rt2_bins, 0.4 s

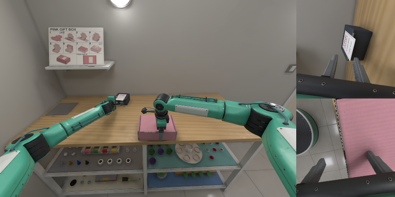R 617 -35 90, 6 1 -100, 99 8 6, 98. L 921 317 111, 96 1 -26, -26 2 -96, 36. Base. Head 3 30. Camera 147 6 584, 86 5 -50, 5 -100 0

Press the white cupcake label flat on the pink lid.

0 134 126 147 127 130 129 120 127 126 122 128 128 128 172 128 128 128 128 128
